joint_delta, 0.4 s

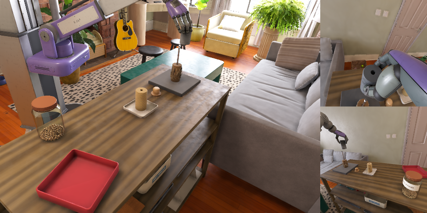R joints 5 117 189 -17 -77 59, 778 -102 306, 36 23 -91, 54 -84 0, 44, tips 15 18 122, 21 78 123, 4 76 123, -13 71 119, -28 73 108. Torso joints 414. Base. Camera 841 -1162 568, -12 82 -56, 98 19 7

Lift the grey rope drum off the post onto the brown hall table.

R554429517585598395485t501516496i499492499m501492498r500500500l500500500
